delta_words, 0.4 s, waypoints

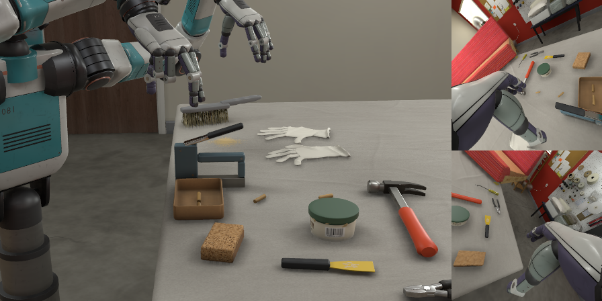R -91 260 1039, 0 100 0, 73 0 -68, 93, tips 15 -10 122, 24 103 119, 6 105 123, -9 32 79, -19 32 72. L 35 278 1470, 0 100 0, -73 0 68, 93, tips 15 10 122, 21 -103 119, 4 -105 123, -13 -106 119, -28 -102 98. Camera 595, 0 33 94, 100 1 0

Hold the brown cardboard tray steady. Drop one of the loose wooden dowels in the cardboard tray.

R right 0t500500500i500500500m499500500r500500500l501500498 L right 0 close 25i495500500m501565472r502566477l507555494
